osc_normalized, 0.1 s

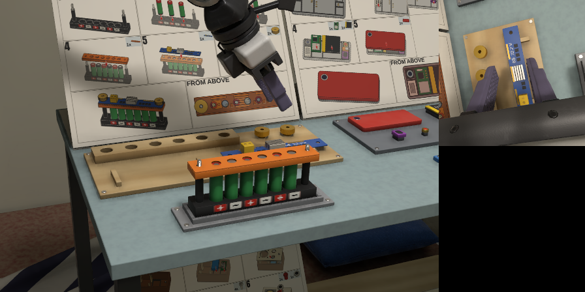R 868 41 107, 52 -10 -85, -20 -98 -1, 38. Base. Camera 297 -695 438, 49 77 -41, 85 -53 1

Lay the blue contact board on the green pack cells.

[-0.005, -0.002, -0.051, 0.000, 0.000, 0.000, 0.31, 0.000, 0.000, 0.000]
